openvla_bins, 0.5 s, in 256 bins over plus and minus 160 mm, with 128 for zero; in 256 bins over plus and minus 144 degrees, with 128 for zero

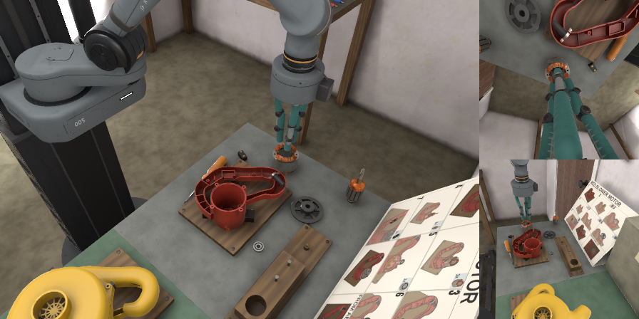R 110 -46 825, -1 68 73, -87 35 -35, 21. Camera 670, 2 -68 -73

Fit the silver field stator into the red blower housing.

129 129 133 129 129 130 0
